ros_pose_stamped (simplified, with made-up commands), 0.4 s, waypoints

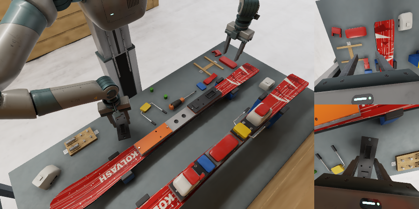R 375 -259 62, 0 0 -100, -39 -92 0, 57. L 448 433 146, 0 0 -100, 100 0 0, 68. Base. Camera 833 -361 801, -48 33 -81, 62 78 -4
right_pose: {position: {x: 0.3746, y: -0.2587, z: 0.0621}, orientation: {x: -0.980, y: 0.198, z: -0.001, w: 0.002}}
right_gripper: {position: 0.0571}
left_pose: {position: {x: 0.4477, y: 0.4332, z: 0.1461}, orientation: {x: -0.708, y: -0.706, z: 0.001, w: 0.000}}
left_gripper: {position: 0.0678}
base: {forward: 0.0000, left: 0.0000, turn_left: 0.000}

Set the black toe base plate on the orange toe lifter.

right_pose: {position: {x: 0.4377, y: -0.2041, z: 0.1240}, orientation: {x: -0.801, y: 0.599, z: -0.001, w: 0.000}}
right_gripper: {position: 0.0472}
left_pose: {position: {x: 0.4480, y: 0.4335, z: 0.1458}, orientation: {x: -0.708, y: -0.706, z: 0.001, w: 0.000}}
